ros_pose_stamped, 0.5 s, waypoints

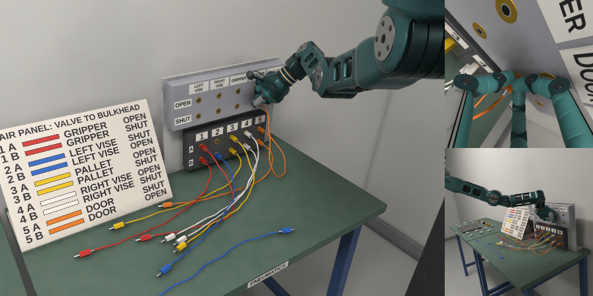R 722 -206 220, 74 -1 -67, 33 -86 38, 3, tips 0 -15 150, -1 0 143, -13 7 149. Base. Camera -265 531 739, 74 -45 -50, -50 -86 5
pose: {position: {x: 0.7219, y: -0.2057, z: 0.2203}, orientation: {x: 0.882, y: 0.238, z: 0.392, w: 0.109}}
gripper: {position: 0.0033}
thumb: {thumb_x: 0.0000, thumb_y: -0.0146, thumb_z: 0.1498}
index: {index_x: -0.0006, index_y: -0.0003, index_z: 0.1434}
middle: {middle_x: -0.0126, middle_y: 0.0073, middle_z: 0.1493}
base: {forward: 0.0000, left: 0.0000, turn_left: 0.000}

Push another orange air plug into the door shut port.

pose: {position: {x: 0.6772, y: -0.2084, z: 0.2338}, orientation: {x: 0.886, y: 0.225, z: 0.389, w: 0.116}}
gripper: {position: 0.0677}
thumb: {thumb_x: 0.0000, thumb_y: -0.0355, thumb_z: 0.1525}
index: {index_x: 0.0486, index_y: 0.0284, index_z: 0.1523}
middle: {middle_x: -0.0308, middle_y: 0.0178, middle_z: 0.1523}
